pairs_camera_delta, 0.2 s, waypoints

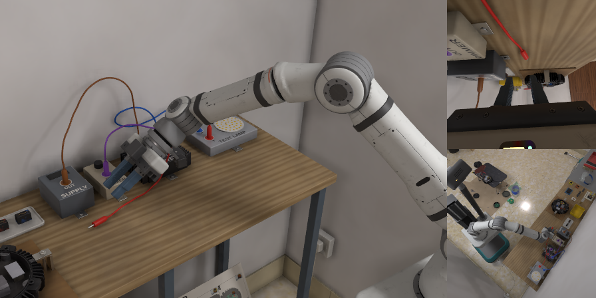R -242 86 1284, -70 71 -5, 57 51 -64, 30. Camera 850, 4 -84 -54

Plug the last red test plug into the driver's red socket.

position x=-15 y=+29 z=+4 rotation rx=-4.3 ry=+0.4 rz=+0.0
